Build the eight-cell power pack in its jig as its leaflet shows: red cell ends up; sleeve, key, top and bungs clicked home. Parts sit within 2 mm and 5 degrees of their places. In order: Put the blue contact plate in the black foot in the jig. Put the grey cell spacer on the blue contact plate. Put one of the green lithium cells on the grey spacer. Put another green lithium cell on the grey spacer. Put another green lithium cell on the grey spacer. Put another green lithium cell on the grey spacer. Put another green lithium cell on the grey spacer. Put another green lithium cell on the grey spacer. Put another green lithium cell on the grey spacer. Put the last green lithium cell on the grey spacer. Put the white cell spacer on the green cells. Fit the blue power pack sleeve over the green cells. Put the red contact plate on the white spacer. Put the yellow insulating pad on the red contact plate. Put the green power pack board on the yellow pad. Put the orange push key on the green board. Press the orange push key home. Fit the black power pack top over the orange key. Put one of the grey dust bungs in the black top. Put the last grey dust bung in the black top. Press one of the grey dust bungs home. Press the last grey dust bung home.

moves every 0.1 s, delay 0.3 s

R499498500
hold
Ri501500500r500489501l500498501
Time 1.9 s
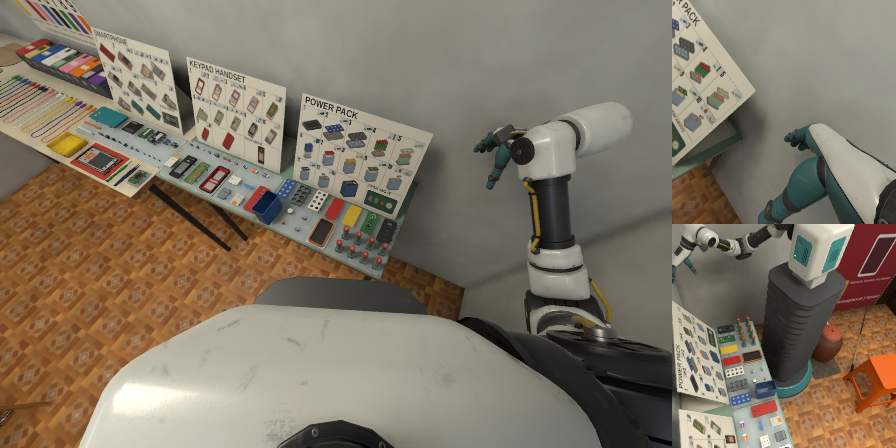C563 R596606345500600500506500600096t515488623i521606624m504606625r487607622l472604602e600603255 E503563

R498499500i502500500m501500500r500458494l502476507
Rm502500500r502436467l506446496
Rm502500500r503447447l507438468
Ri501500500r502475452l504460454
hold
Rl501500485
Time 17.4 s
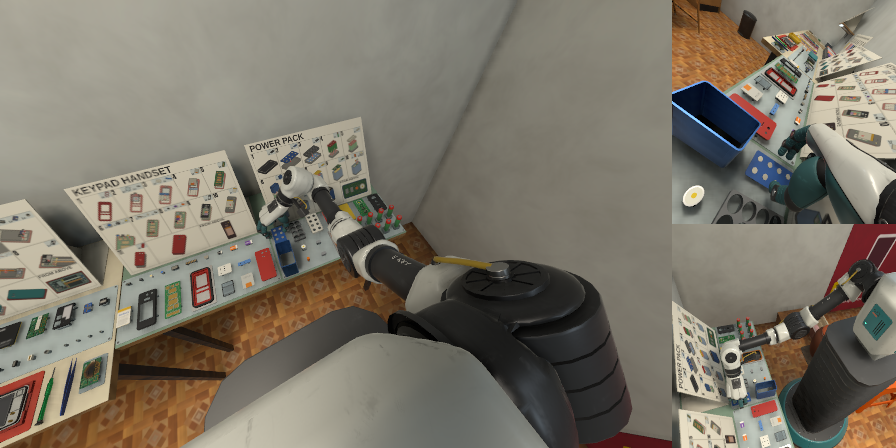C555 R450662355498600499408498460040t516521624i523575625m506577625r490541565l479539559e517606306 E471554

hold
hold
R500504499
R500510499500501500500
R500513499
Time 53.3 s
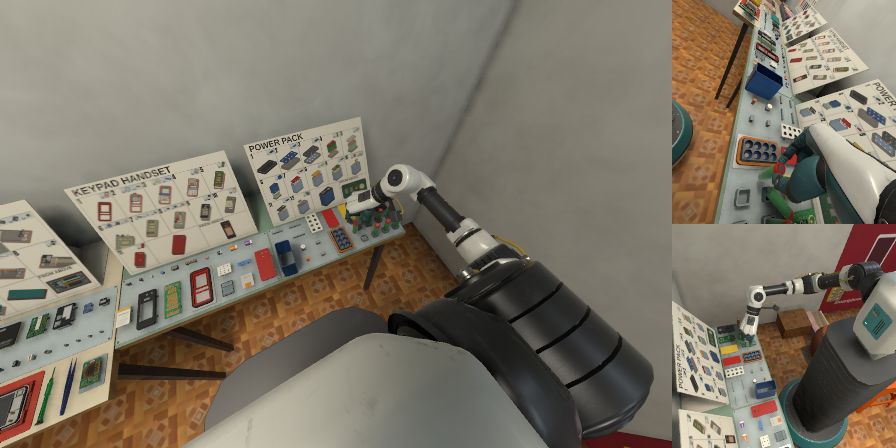C555 R518648357499600507400498502005t515533624i516562625m507544564r490541557l478541552e584604292 E471554

R487501497507498502500
hold
R499498499
hold
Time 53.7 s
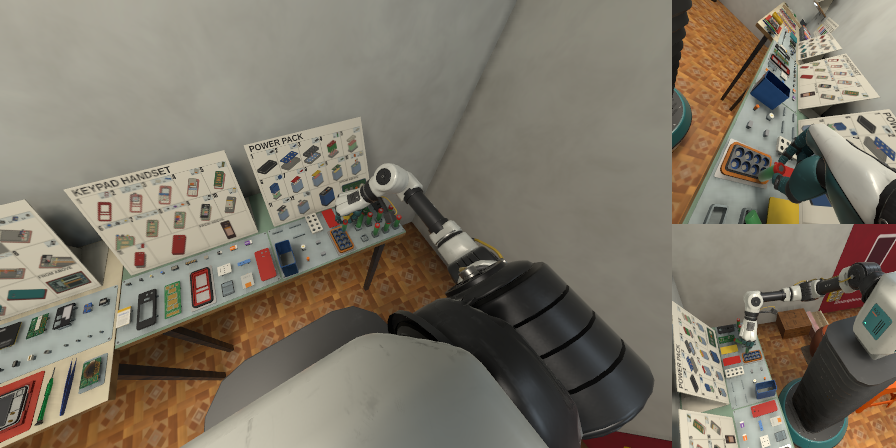C555 R509649357493598516401496485005t515533624i516562625m507545563r490542556l478541551e577608292 E471554

hold
R499500501500499502500
R499502502501499504500
R499503501
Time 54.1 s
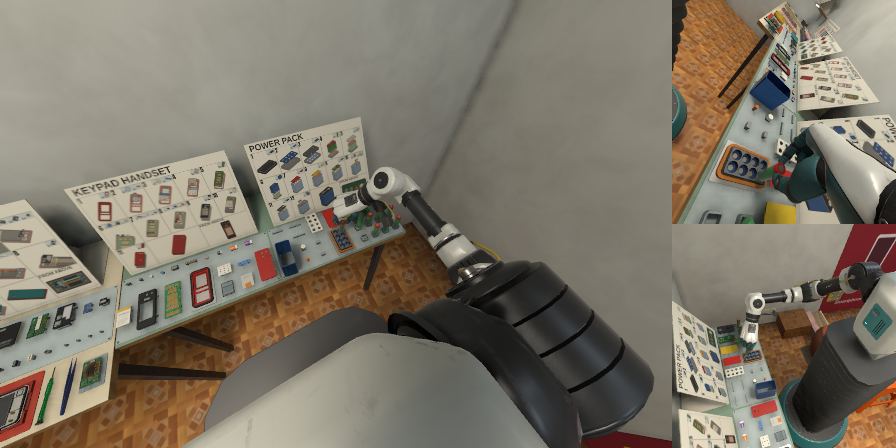C555 R508649357493598519401496484005t515533624i516562625m507545563r490542556l478542551e577609291 E471554

R499503499
R499501498
R500501499
R499500502496500498500
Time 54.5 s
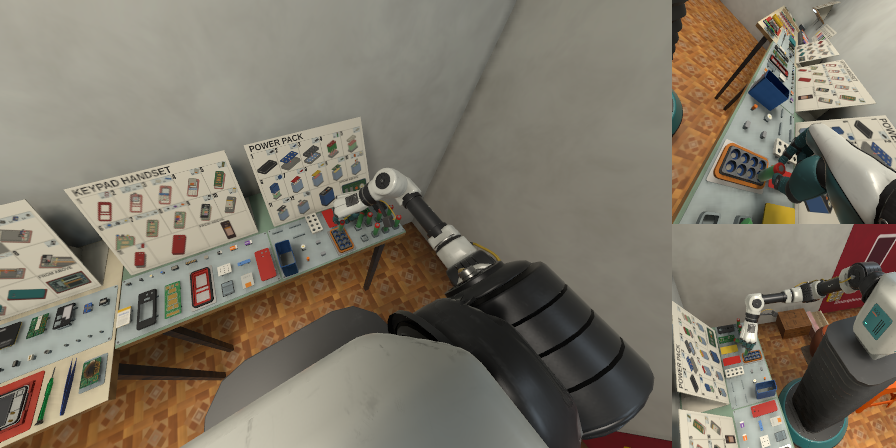C555 R508650358489597520402492484005t515533624i516562625m507545563r490542556l478542551e577609291 E471554

R497500505491500496500
R495499508487500494500
R495500509487500494500
R496500507491500496500
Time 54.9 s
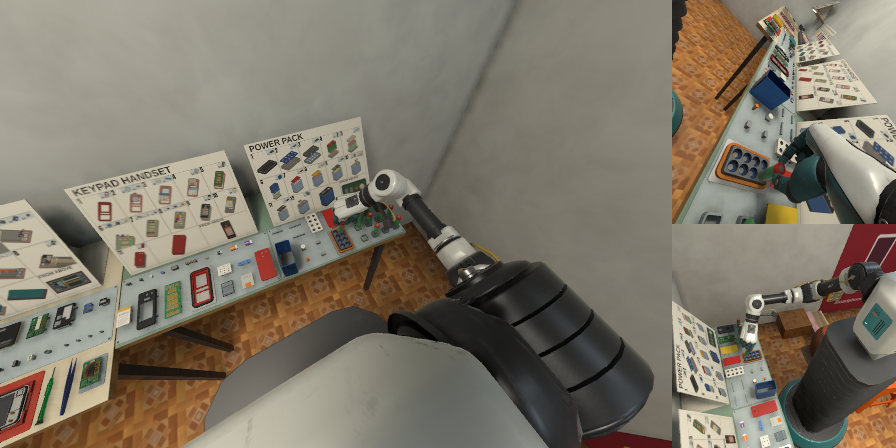C555 R508651358490598519402493484005t515533624i516562625m507545563r490542556l478542551e576610291 E471554

R497501503495500498500
R499500500498500499500
hold
hold
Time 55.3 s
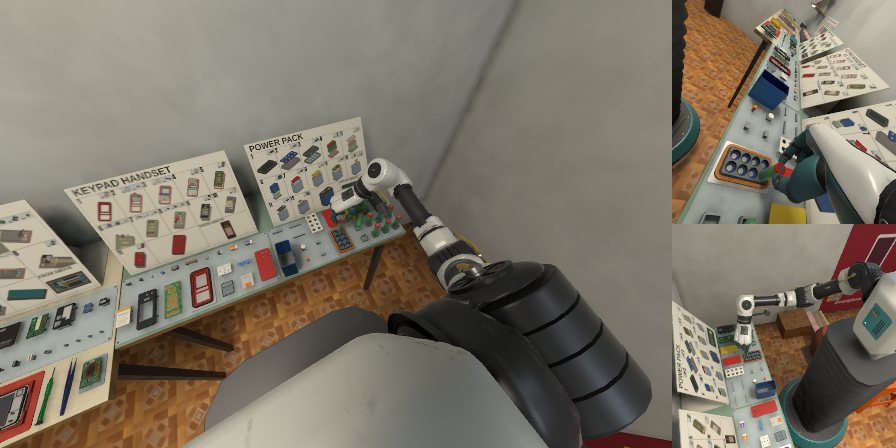C555 R507652361496600503401497484005t515533624i516562625m507545563r490542556l478542551e567610298 E471554

hold
R499498499
hold
Rt501504499i500496499
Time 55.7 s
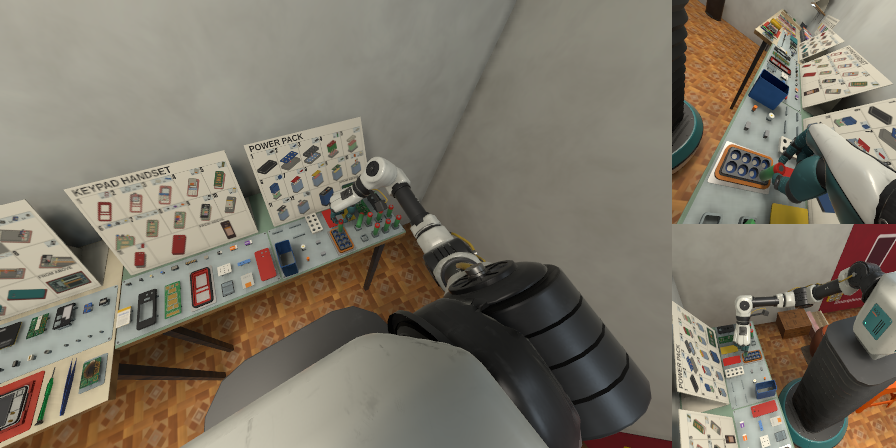C555 R506652361497600501401497484005t515533624i516562625m507545563r490542556l478542551e565610299 E471554

Rt499500500i500499500
Rt500498500i500502500
Rt500498500i500502500
hold
R500496499i500501500
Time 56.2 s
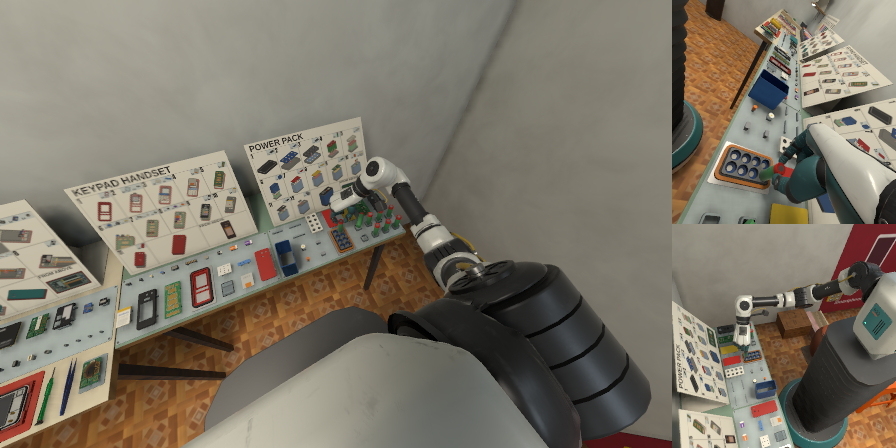C555 R506652361497600501401497484007t515532624i516563626m507545563r490542556l478542551e565610299 E471554

R500492499t500499500m500500502r500498502l500499501
R500487499t500498500m500501504r500498506l501498505
R504486501500503500500i499500500m500497505r500500505l501497505
R512490504500508499500m500497506r500500504l500499504
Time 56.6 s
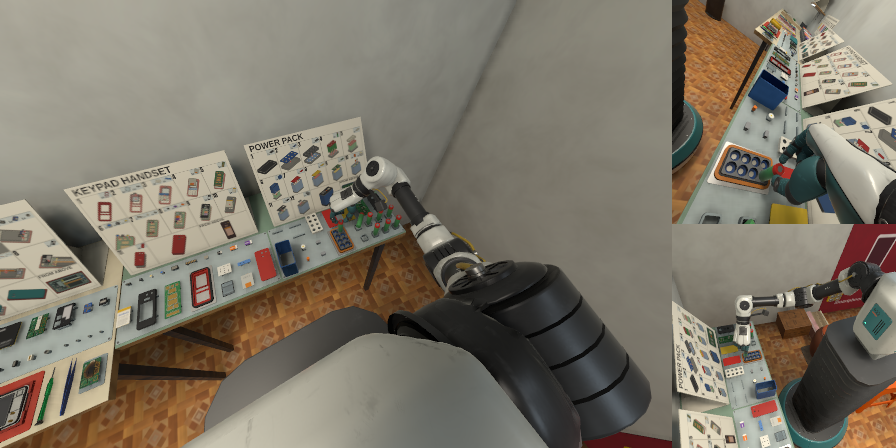C555 R506652361497600501401497484009t515531624i516564626m507545563r490542556l478542551e566610299 E471554

R521495507499513499500m499499506r500500502l500500502
R528498509499516499500r500500502l500500502
R532499510500518500500m500501504r500500502
R533500511500519499500m500500502r500500502l501500502
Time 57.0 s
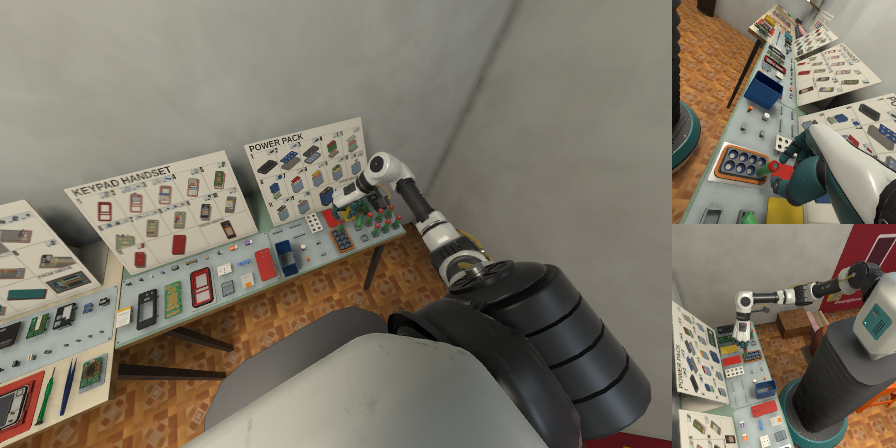C555 R509648362498600501400498491010t515529624i515565626m507542569r490541561l478540556e569608300 E471554

R532500511500519499500m500500502r500500502
R531501511499519499500r500500502
R528502510500516499500l500499501
R522504507500513499500r500499501
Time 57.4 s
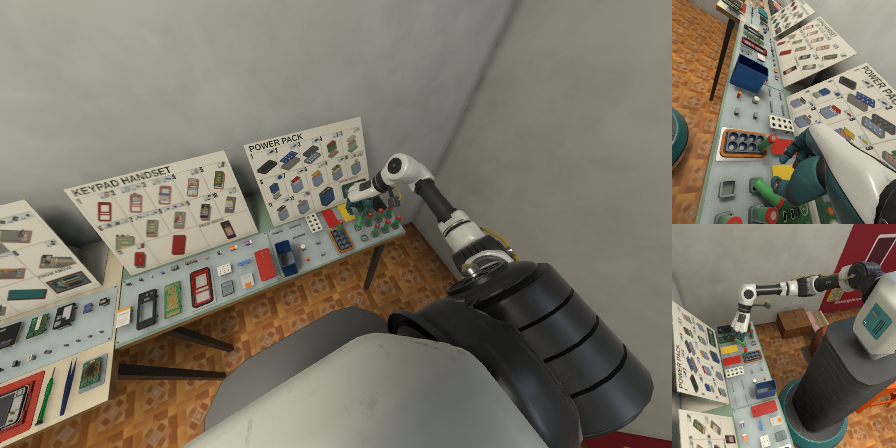C555 R521648367499600501401499515010t515529624i515565626m506543573r490541564l478540558e579604297 E471554

R513505504500508499500
R506503501
hold
R499498500
